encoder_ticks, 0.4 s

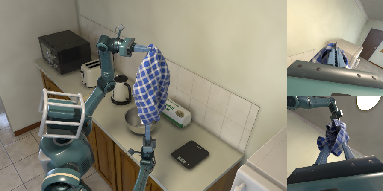R joints 83 26 -88 98 77 68 -73, 451 17 458, 2 40 92, -3 -92 40, 44. L joints 140 11 -40 52 50 -87 21, 450 119 827, 97 -25 -4, -25 -97 0, 3. Torso joints 433. Camera 351 -957 1321, 6 82 -57, 100 -6 2
2988,2341,1047,3163,2924,2817,1217,44,3641,2171,1595,2637,2618,1057,2292,3,433

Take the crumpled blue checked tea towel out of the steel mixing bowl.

2987,2341,1047,3163,2923,2817,1217,0,3640,2171,1596,2638,2618,1058,2291,3,433
